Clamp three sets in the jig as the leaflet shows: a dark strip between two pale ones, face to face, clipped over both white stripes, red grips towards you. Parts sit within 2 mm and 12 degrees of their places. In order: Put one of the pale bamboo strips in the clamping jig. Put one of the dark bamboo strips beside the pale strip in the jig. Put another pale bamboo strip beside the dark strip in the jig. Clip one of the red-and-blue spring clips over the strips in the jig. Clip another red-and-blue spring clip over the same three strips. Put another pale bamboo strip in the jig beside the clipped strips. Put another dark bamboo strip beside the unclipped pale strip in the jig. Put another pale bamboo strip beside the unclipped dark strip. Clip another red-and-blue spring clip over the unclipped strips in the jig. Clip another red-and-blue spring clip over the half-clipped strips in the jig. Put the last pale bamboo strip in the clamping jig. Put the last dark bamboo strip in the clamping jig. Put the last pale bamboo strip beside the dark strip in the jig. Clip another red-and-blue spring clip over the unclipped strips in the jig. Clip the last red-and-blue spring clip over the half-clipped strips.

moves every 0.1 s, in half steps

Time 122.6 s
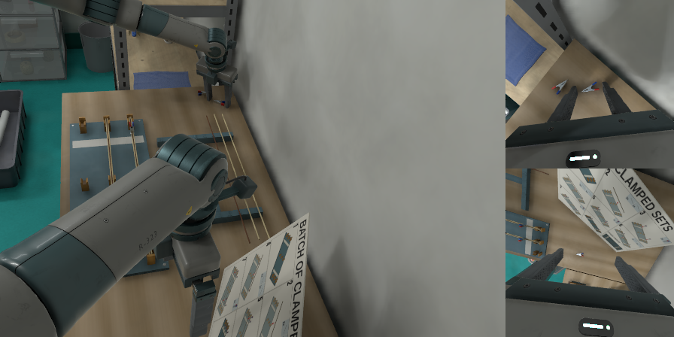C543 R494658344500600500542500409128e447575275 L500729574511596524591500458062e413637540

hold
L496498501500500500494
hold
hold
L496476501
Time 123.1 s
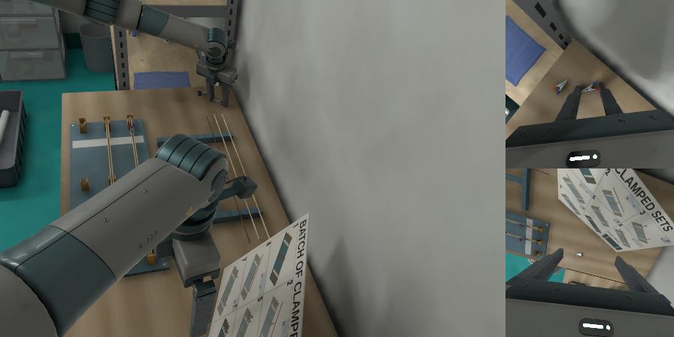C543 R494658344500600500542500409128e447575275 L500729574511597524591500458044e413637541

L495450495
L488418478498508501500
L479404452496516501500
L467410416497530503500
L455426388495540503500
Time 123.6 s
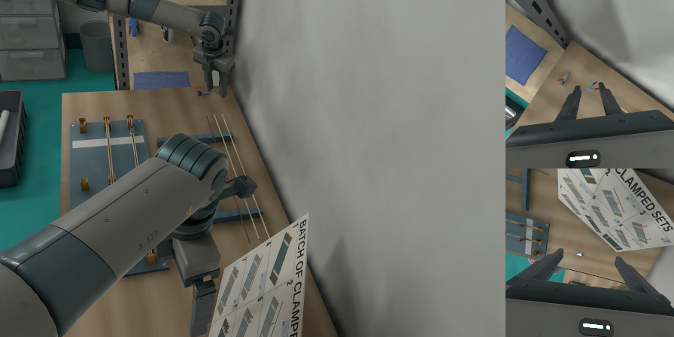C543 R494657344500600500542500409128e447575275 L497713565513597522586500448044e405633551

L446442369495548503500
L436452368495554503500
L417464383497562503500
L395478410497568503500
L376500461497570503500
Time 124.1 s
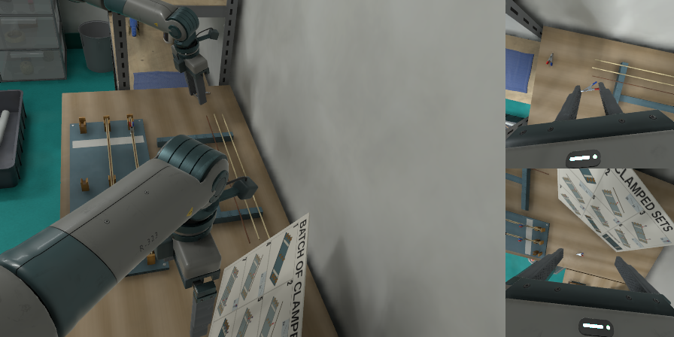C543 R495658344500600500542500409128e447575275 L481705541520597514557501418044e390633561

L368518508496566501500
L368534550498560499500
L374544571499554498500
L381552580499548496500
L392556576501544496500e385470533
